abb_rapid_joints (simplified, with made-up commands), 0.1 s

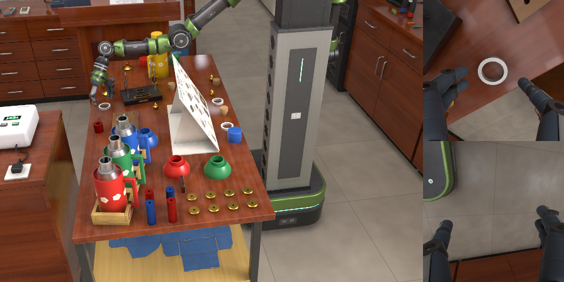R joints -8 -7 94 0 -115 0, 392 -174 639, 21 3 -98, 97 14 21, 126, tips 0 -75 146, 12 74 147, -12 74 147. L joints 92 46 45 -32 -65 -125, 10 906 807, 0 0 -100, -76 65 0, 78, tips 0 48 146, 12 -47 146, -12 -47 147. Torso joints 558. Base. Camera -1856 666 1795, 82 -12 -57, -16 -99 -1
T_ROB_R: MoveAbsJ [-8.4,-6.6,94.4,0.0,-115.3,0.2], v10, fine, tool0;
T_ROB_R: g_MoveTo 126.1;
T_ROB_R: Set_thumb [0.0,-74.9,145.6];
T_ROB_R: Set_index [11.5,73.7,146.7];
T_ROB_R: Set_middle [-11.5,73.7,146.7];
T_ROB_L: MoveAbsJ [91.5,45.8,44.8,-31.9,-64.9,-125.0], v10, fine, tool0;
T_ROB_L: g_MoveTo 77.5;
T_ROB_L: Set_thumb [0.0,47.9,145.6];
T_ROB_L: Set_index [11.5,-46.7,146.4];
T_ROB_L: Set_middle [-11.5,-46.7,146.7];
Set_torso [558.2];
Set_base [0.0,0.0,0.0];

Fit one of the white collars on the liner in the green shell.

T_ROB_L: MoveAbsJ [91.5,45.9,43.4,-32.2,-63.8,-124.2], v60, fine, tool0;
T_ROB_L: Set_thumb [0.0,47.6,145.6];
T_ROB_L: Set_index [11.5,-47.1,146.4];
T_ROB_L: Set_middle [-11.5,-47.0,146.7];
Set_base [-0.1,0.0,0.0];
